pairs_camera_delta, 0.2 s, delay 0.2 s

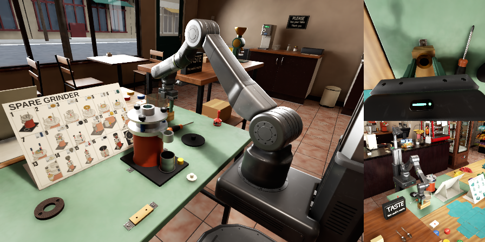R -84 -73 1178, -5 90 43, 77 31 -55, 41. Base. Camera 515, 5 -90 -43

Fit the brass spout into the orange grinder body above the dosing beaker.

position x=+2 y=-32 z=-15 rotation rx=+0.0 ry=+0.1 rz=-0.1 grip=-10 | base forward=+0 left=+0 turn_left=+0.0
